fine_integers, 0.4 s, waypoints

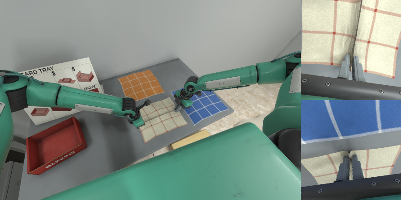R 462 -319 875, -3 26 -97, -100 -10 0, 7. L 442 -81 875, 2 -26 -96, -100 -9 0, 7. Base. Head -19 53. Camera 125 -26 1520, 57 -20 -80, -32 -95 0
46197,-31925,87531,-21888,19832,2874,749,44196,-8116,87542,21782,-19839,2913,730,0,0,0,-3299,9183

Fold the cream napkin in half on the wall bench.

46192,-31981,87815,-21886,19834,2898,292,44179,-8153,87855,21787,-19829,2862,229,-8,-9,-1,-3327,9185
